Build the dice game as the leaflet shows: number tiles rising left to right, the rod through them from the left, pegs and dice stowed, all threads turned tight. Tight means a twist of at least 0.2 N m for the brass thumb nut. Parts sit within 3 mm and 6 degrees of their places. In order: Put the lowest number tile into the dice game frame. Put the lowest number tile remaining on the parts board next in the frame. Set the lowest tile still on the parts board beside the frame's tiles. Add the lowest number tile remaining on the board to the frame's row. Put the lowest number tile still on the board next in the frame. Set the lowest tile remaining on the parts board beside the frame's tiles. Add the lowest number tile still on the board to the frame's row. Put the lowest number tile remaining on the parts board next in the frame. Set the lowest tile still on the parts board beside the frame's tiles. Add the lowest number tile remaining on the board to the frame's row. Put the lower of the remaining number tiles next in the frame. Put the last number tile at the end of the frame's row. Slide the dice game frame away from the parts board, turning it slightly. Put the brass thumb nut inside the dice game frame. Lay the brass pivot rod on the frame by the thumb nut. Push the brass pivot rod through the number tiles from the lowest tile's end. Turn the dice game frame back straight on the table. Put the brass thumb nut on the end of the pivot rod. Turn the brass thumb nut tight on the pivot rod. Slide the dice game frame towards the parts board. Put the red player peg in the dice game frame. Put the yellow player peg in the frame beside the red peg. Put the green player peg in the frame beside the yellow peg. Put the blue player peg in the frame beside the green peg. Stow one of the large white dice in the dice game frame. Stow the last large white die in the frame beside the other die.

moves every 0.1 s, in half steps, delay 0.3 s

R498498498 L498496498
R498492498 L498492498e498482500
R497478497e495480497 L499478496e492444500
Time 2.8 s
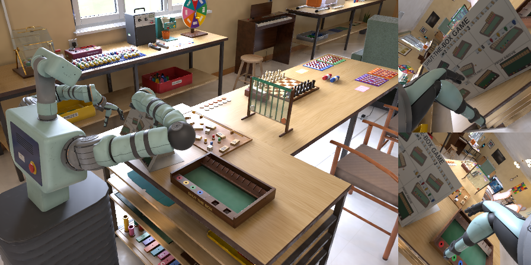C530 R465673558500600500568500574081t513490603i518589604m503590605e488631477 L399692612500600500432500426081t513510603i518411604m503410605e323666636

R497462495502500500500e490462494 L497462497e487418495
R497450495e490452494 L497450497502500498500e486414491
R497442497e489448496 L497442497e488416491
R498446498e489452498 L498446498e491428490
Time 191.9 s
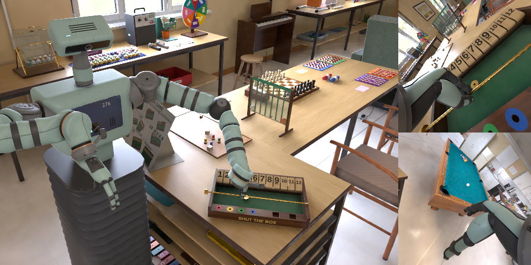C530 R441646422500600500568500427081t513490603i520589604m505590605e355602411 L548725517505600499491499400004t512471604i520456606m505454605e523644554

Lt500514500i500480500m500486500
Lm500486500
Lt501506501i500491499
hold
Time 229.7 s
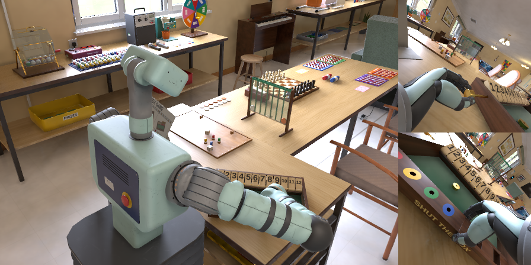C530 R568733498500600500516500599034t513516604i520563605m505563605e578663407 L502730550597521485485500401014t513475604i521448605m506448605e399684552

L511498495
L511496495
L511496495
L511498495
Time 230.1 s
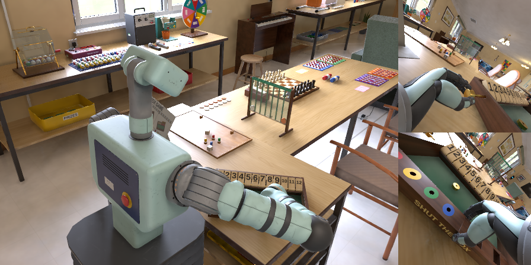C530 R568733498500600500516500599034t513516604i520563605m505563605e578663407 L505730549597521485485500401015t513475604i521448605m506448605e401685552

L511496495
L511496495
L511496495
L511498495
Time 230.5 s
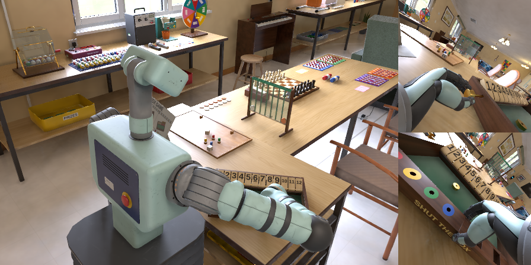C530 R568733498500600500516500599034t513516604i520563605m505563605e578663407 L507730549597521485485500401015t513475604i521448605m506448605e403686552

L509498496
L509496496
L511496495
L511498495
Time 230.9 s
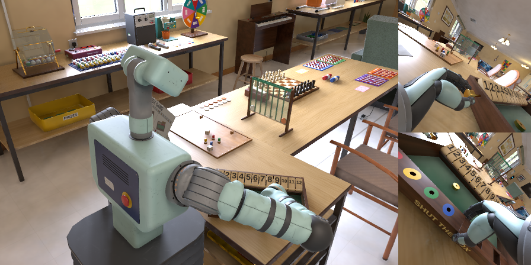C530 R568733498500600500516500599034t513516604i520563605m505563605e578663407 L510730548597521485485500401015t513475604i521448605m506448605e404687552

L511496495
L511496495
L511496495
L509496496
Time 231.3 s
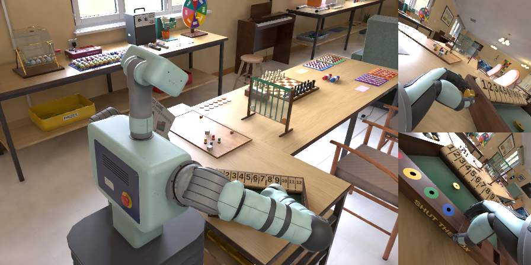C530 R568733498500600500516500599034t513516604i520563605m505563605e578663407 L512730548597521485485500401015t513475604i521448605m506448605e406688551

L509498496
L511498495
L509496496
L505496497
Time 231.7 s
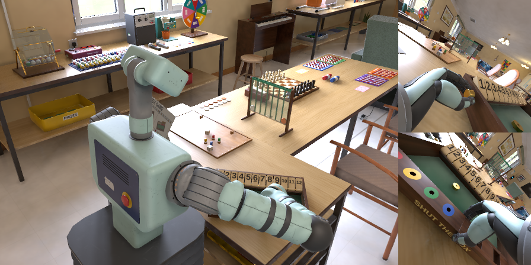C530 R568733498500600500516500599034t513516604i520563605m505563605e578663407 L515730548597521485485500401015t513475604i521448605m506448605e408689551

Lt502484494
hold
hold
R492498492500506500500 L509496502502508500500t503481494i498509497m499509496
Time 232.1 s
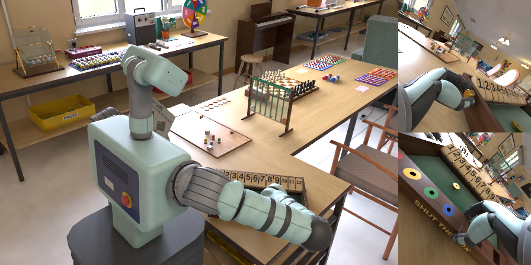C530 R568733498500600500516500599034t512516604i520563605m505563605e578663407 L516730547597521485485500401015t513475604i521448605m506448605e410690551

R482498486500514500500 L514496509502516500500t503480493i498510497m499510496
R470498476500524500500t503527492i500485497m499485495 L522496517500524500500t503478492
R456498469500530502500m499482494 L530496522500532500500t503478492i498506498m499507497
R450498470500534502500t506527491i500483496 L534496525500536502500t502479493
R445498474500536500500 L534496525500538502500
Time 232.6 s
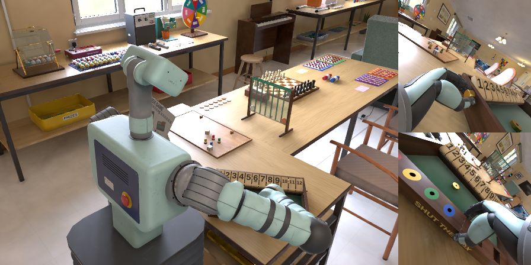C530 R567733497501600500521500598034t510518604i519564605m505565605e577665405 L517730549596520480480500402014t513477604i520450604m505450604e410688553

R439498477500538500500i499485497m501484495 L536496524500538502500
R438498481498538502500 L538498522500538502500
R439498485498538502500 L541498519500538502500
R438498490500536500500t506527492 L542498515500538502500
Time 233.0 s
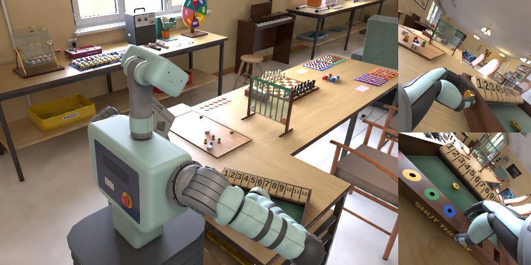C530 R558733491500600500545500589034t510517604i521563605m504564605e571674400 L524730553587520456455500411014t513477604i519450604m504450605e416681560

R443498493500534500500e446562523 L542498511500534502500
R450498497500530500500 L536498506500530502500
R459498499500522500500t506526492i498486497m499485495 L530496503502524502500
R469498499500516502500 L522496499502516502500
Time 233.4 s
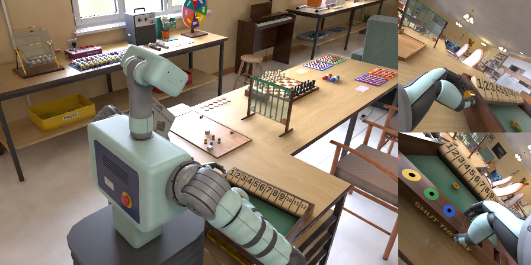C530 R546733487500600500569500572034t510517604i521563605m505564605e561687402 L531730557571520433431500427014t514477604i519450604m504450605e433672567

R481498498 L514496497500508502500t500479492i499507498
hold
Rt507527492i498484497m500484495
hold
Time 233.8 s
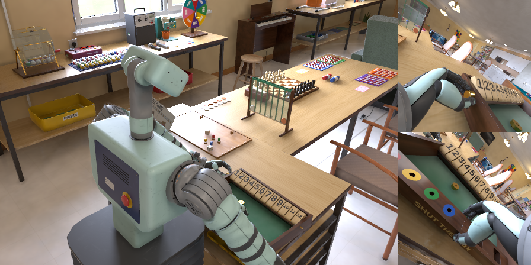C530 R539733487500600500581500558034t511517604i521563605m504564605e551697405 L536730559558520421419500441014t514477604i519450604m504450604e446669566

Rt506521494i498488497m500487496
Rt502507499i499496499m500495499 L499496494500498500500
R494496499t500499500i501500500m500499500 L495496495502494500500t500479493m501506498
Rt500498500i501501500m500501500
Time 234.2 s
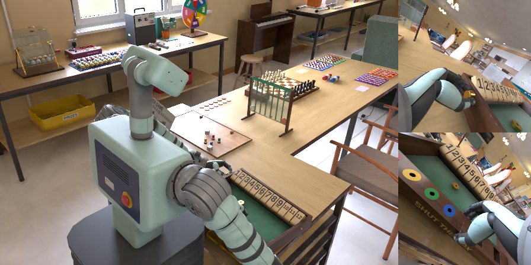C530 R538733487500600500582500558034t511518604i521564606m504565605e550697405 L537730559557521421419500442014t513477604i519450604m504450604e446669566

R493494497t500498500i500501500m500501500
R495494497t500498500i500501500m500501500
R498492498t501493500i500504500m500504500
R500476498500502500500t501492500i499506499m501507499
